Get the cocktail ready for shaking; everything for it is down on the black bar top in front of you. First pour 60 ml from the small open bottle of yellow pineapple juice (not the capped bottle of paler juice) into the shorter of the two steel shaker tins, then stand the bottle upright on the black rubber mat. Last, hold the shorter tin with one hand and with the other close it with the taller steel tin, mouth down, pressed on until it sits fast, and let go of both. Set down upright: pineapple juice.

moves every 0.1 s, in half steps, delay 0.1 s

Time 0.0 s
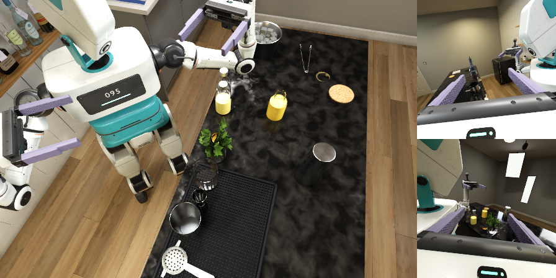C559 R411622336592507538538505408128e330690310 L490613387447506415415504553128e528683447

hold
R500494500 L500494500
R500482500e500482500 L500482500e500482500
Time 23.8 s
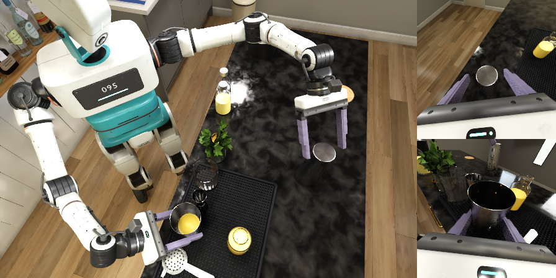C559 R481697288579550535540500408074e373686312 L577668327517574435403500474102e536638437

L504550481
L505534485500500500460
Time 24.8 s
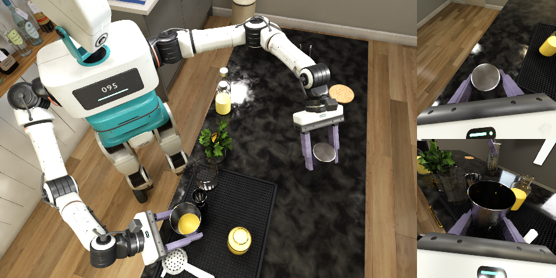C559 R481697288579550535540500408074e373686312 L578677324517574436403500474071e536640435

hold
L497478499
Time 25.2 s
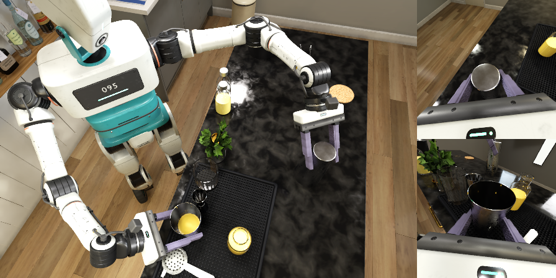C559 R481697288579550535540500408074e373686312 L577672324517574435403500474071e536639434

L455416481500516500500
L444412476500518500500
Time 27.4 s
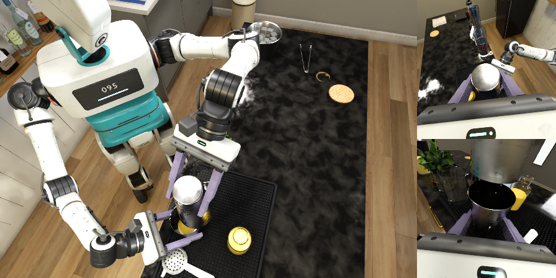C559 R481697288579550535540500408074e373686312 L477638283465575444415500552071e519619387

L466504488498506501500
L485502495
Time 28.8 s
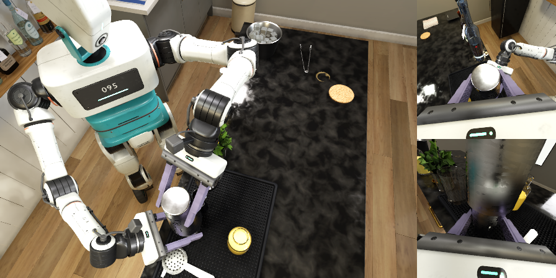C559 R481697288579550535540500408074e373686312 L472647281463574445417500555071e520623386

L501516502
L501518502
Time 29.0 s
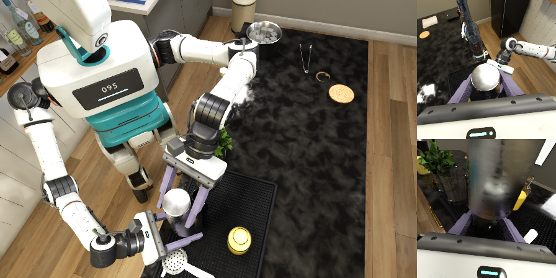C559 R481697288579550535540500408074e373686312 L473649282463574444417500555071e520624386

L500518500
L500518500
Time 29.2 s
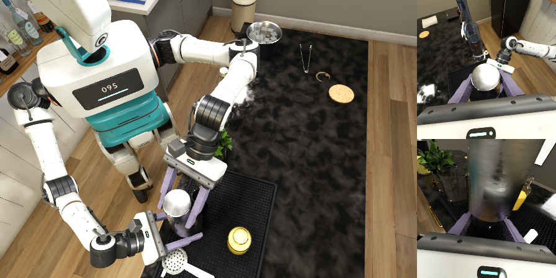C559 R481697288579550535540500408074e373686312 L472649282463574444417500555071e521625386

L503524501
L503524501
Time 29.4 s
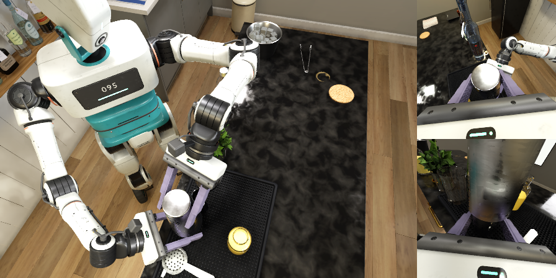C559 R481697288579550535540500408074e373686312 L472649282462573443417500555071e521625387

hold
hold
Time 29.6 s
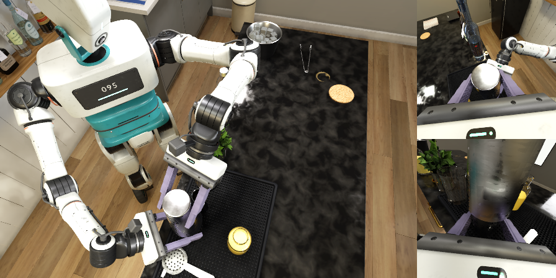C559 R481697288579550535540500408074e373686312 L472649282462573443417500555071e521625387

L503516501505500497517
L503506501e494488499
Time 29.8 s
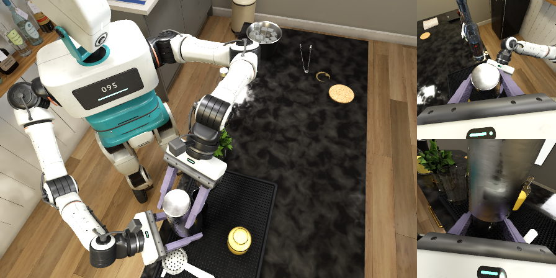C559 R481697288579550535540500408074e373686312 L472649282463573443417500555071e521625387

L502504499503500498500
L500496500
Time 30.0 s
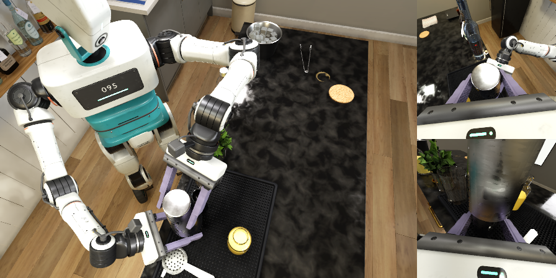C559 R481697288579550535540500408074e373686312 L473650281463574444417500555088e521624387

L502484503
L503468505
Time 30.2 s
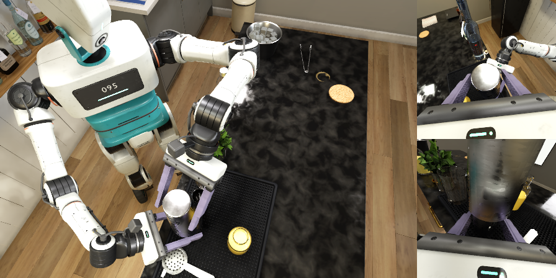C559 R481697288579550535540500408074e373686312 L473648282463574444417500555088e520623387

L503446505
L504432507
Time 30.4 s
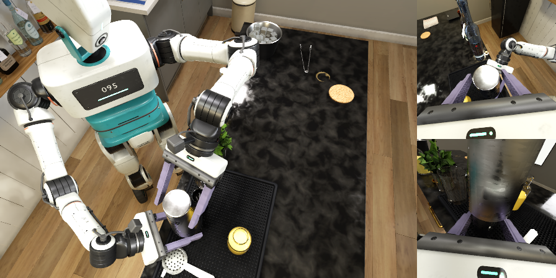C559 R481697288579550535540500408074e373686312 L473643282463574444417500555088e519621386

L504438507
L504456507500500500460
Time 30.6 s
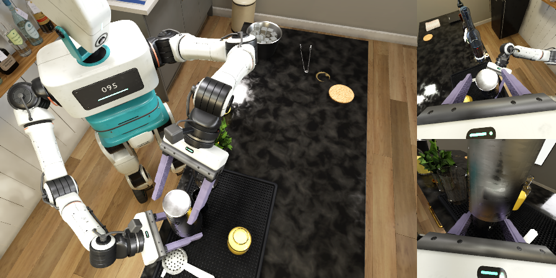C559 R481697288579550535540500408074e373686312 L474636283463575444417500555088e517618386

L502476503500500500460
L502490499500500500460
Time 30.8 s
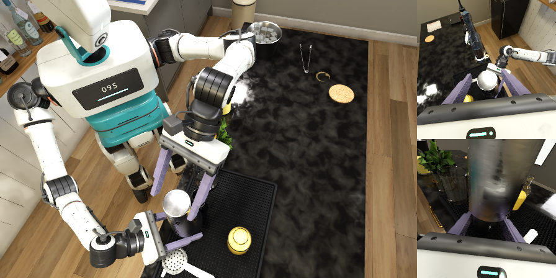C559 R481697288579550535540500408074e373686312 L474633284463574444417500555087e517616386

L502498499500500500460
L500500500500500500461
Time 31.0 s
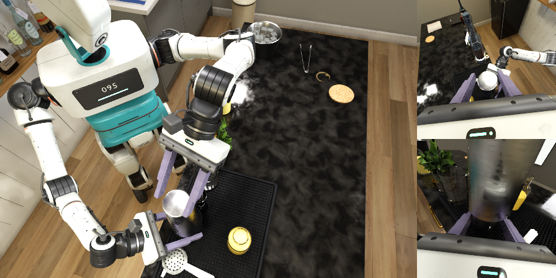C559 R481697288579550535540500408074e373686312 L474632283463575444417500555048e516616386

hold
hold
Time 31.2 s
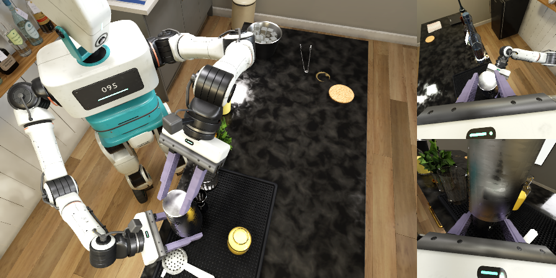C559 R481697288579550535540500408074e373686312 L474632283463575444417500555048e516616386

hold
hold
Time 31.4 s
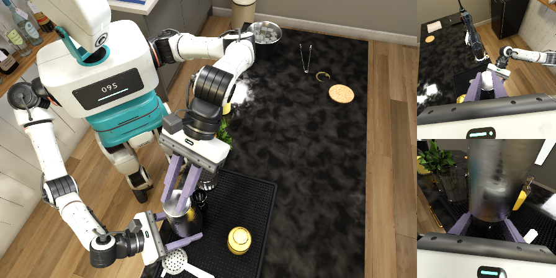C559 R481697288579550535540500408074e373686312 L474632283463575444417500555026e516616386

hold
L501504502
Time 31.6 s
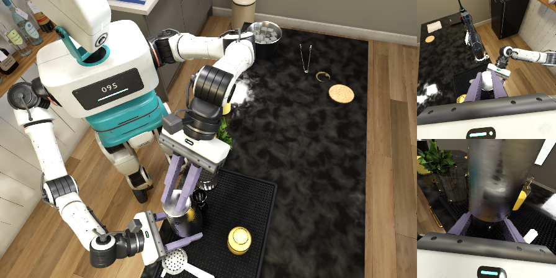C559 R481697288579550535540500408074e373686312 L474632283463575444417500555026e516616386

L501510502
L500514500
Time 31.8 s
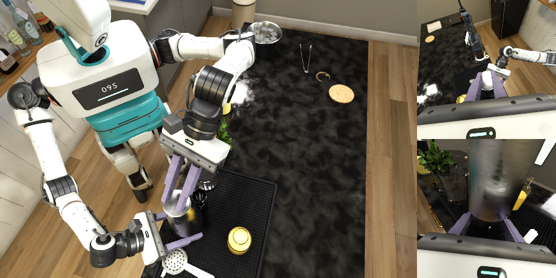C559 R481697288579550535540500408074e373686312 L474633284463575444417500555026e517617386

L500514500
L500512500
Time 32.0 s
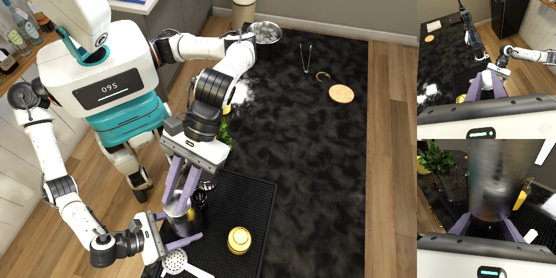C559 R481697288579550535540500408074e373686312 L474635284463574444417500555026e517617386

L500514500
L502520499
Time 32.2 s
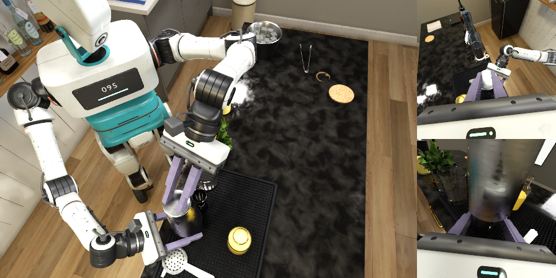C559 R481697288579550535540500408074e373686312 L474635284463574444417500555026e518618387

L502526499
R501498502 L502532499
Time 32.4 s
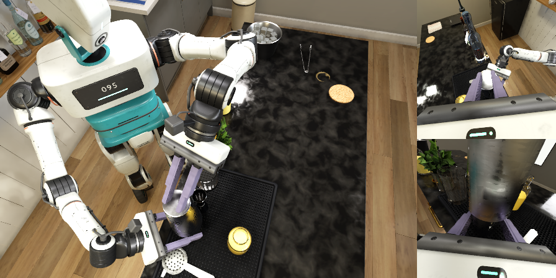C559 R481697288579550535540500408074e373686312 L474635284463573443417500555026e518618387

L502538499
L502544499
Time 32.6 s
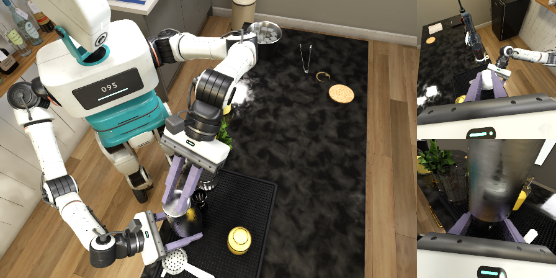C559 R481697288579550535540500408074e373686312 L474635284462572442417501555026e519619388

L503550498
L503554498
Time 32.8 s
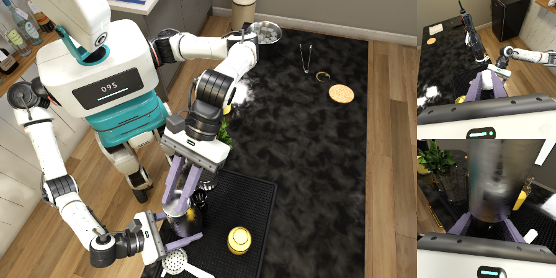C559 R481697288579550535540500408074e373686312 L474635284462571441416501555026e520619388

L501558497
L501560497
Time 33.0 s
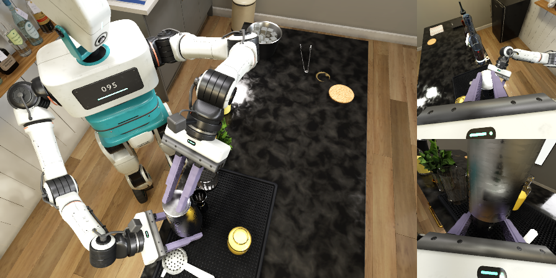C559 R481697288579550535540500408074e373686312 L474635284462571441416501555026e520620388

hold
hold
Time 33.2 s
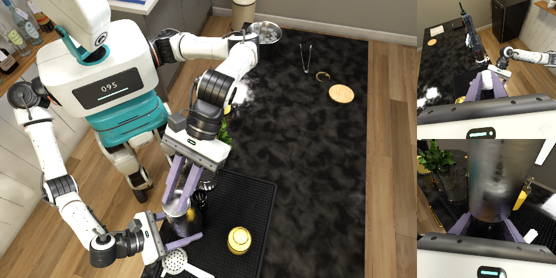C559 R481697288579550535540500408074e373686312 L474635284461570440416501555026e520620388

R502502496
hold
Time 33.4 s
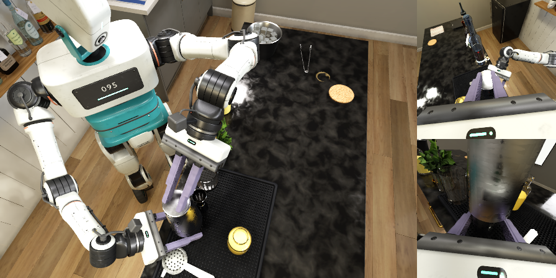C559 R481697288579550535540500408074e373686312 L474635284461570440416501555026e520620388

hold
hold
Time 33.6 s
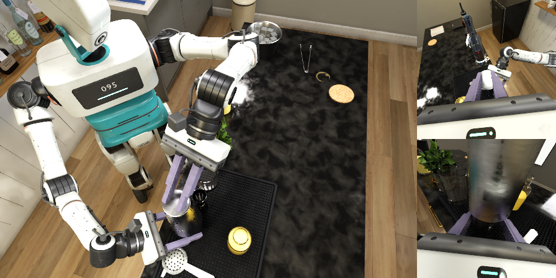C559 R481697288579550535540500408074e374686312 L474635284462570440416501555026e520620388

R502502496500500500526 L502542496
L502520496513500494508
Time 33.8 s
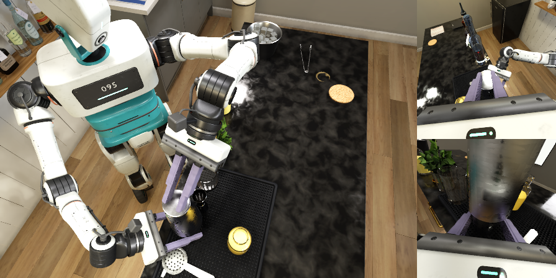C559 R481697288579550535540500408074e373686312 L474635284462571441416501555026e520620388

R501500497 L508488505
R499498498 L517458520506500498530
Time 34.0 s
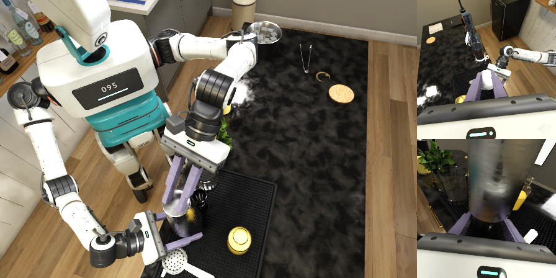C559 R481697288579550535540500408081e373686312 L474634284463574444416500555026e518618387

R488496496 L529448545502500499500
R474494493 L539462565501500497535
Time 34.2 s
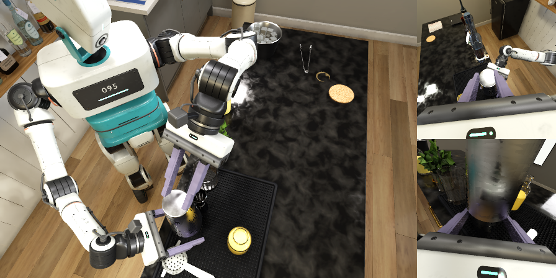C559 R480697288579550535540500409100e372686311 L477628289463574444416500555056e519616390

R459492484 L545474571
R443488475 L547480570501500502517
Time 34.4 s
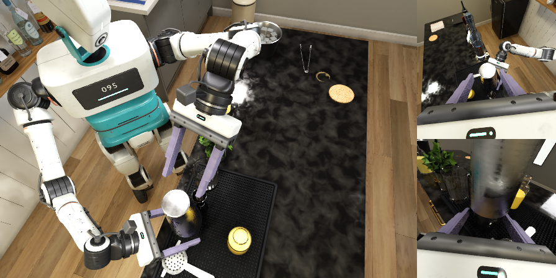C559 R475696286579550535540500408100e369686310 L483625296464574444416500555078e522616396

R429478467 L540482562
R422468467 L532486553500502500507
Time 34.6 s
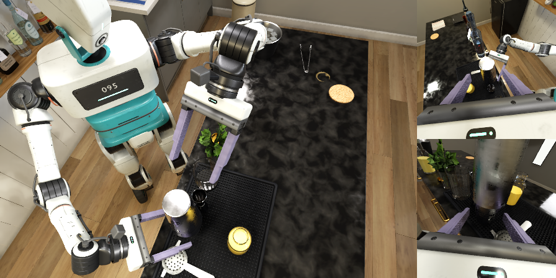C559 R468694283579550535540500408100e364686309 L487623304463574444416500554093e526617401

R430462469 L522490538
R444464476 L516494525502500499500
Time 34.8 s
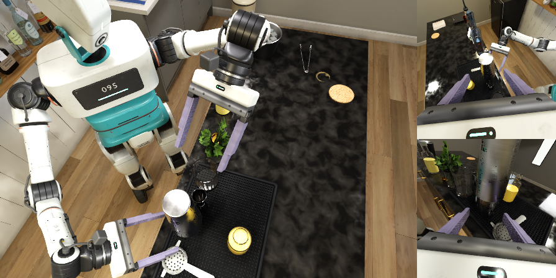C559 R459689279579550534540500408100e360684307 L490622308463574444417500555100e527617405

R461472484 L509498511
R474482488
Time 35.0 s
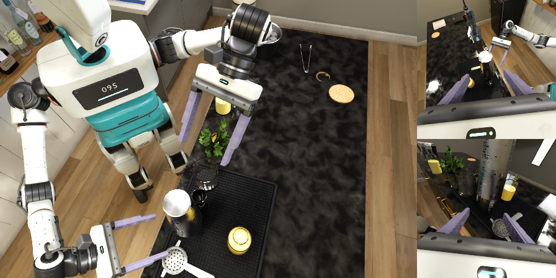C559 R455686277579550535540500408100e357682306 L491621310463574444416500555100e527617406

R488492493 L500500500
R496498498
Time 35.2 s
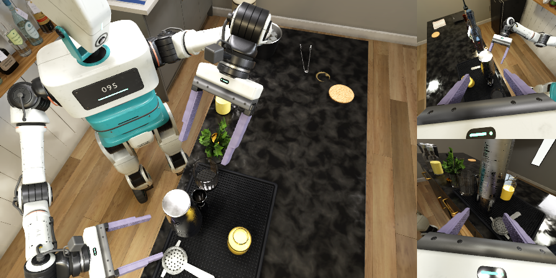C559 R453685276579550535540500408100e356682306 L491621310463574444416500555100e527617406

R501500502
hold
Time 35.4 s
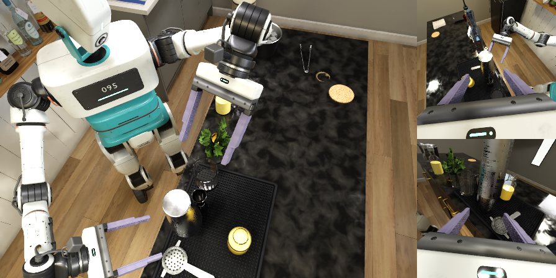C559 R453685276579550535540500408100e356682306 L491621310463574444416500555100e527617406

hold
hold
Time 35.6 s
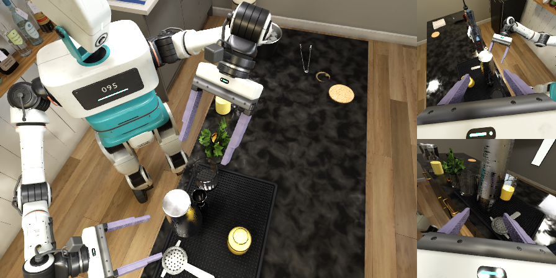C559 R453685276579550535540500408100e356682306 L491621310463574444416500555100e527617406

hold
hold
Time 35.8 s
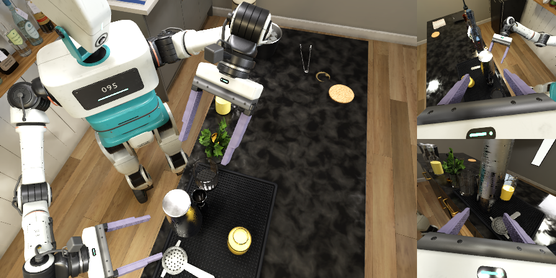C559 R453685276579550535540500408100e356682306 L491621310463574444416500555100e527617406

hold
hold
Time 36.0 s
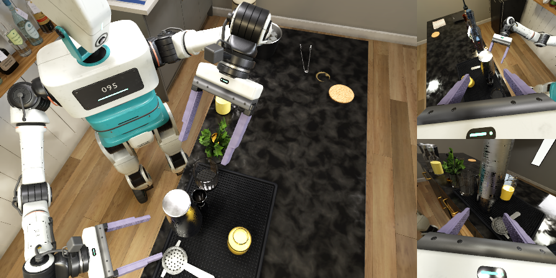C559 R453685276579550535540500408100e356682306 L491621310463574444416500555100e527617406

hold
hold
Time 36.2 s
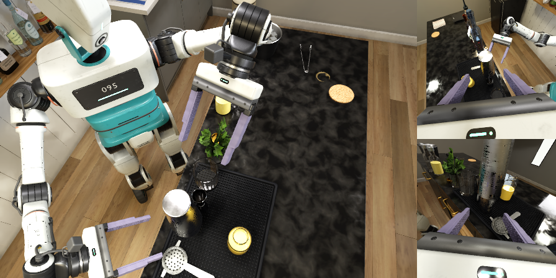C559 R453685276579550535540500408100e356682306 L491621310463574444416500555100e527617406

hold
hold
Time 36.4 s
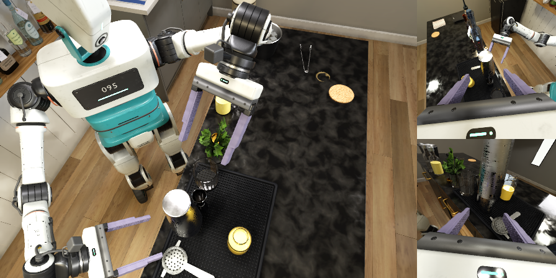C559 R453685276579550535540500408100e356682306 L491621310463574444416500555100e527617406

hold
hold
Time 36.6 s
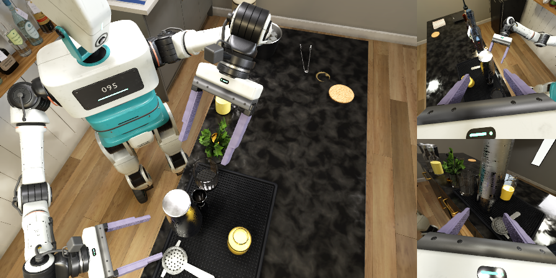C559 R453685276579550535540500408100e356682306 L491621310463574444416500555100e527617406

hold
hold
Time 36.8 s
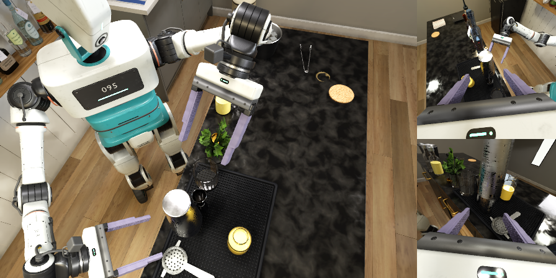C559 R453685276579550535540500408100e356682306 L491621310463574444416500555100e527617406

done
